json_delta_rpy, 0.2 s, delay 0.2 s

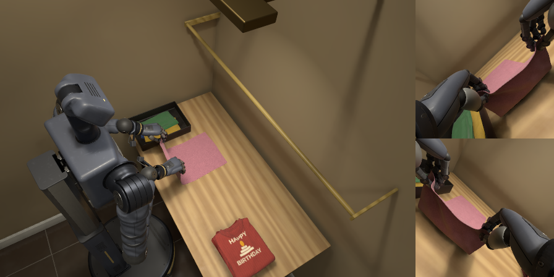R 357 -33 938, 32 3 -95, 94 8 32, 0, tips 16 43 123, 21 56 126, 4 56 125, -12 50 122, -28 53 109. L 389 153 938, 29 -14 -95, -86 39 -32, 0, tips 15 -46 121, 21 -57 125, 4 -56 124, -13 -53 121, -28 -55 109. Base. Camera -48 -697 2248, 39 44 -81, 78 -62 4

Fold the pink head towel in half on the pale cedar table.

{"right": {"position": {"x": 21.8, "y": -2.8, "z": 12.3}, "rotation": {"roll": 0.3, "pitch": 3.1, "yaw": 0.5}}, "left": {"position": {"x": 21.6, "y": -3.3, "z": 12.5}, "rotation": {"roll": 0.7, "pitch": 3.1, "yaw": 0.0}}}
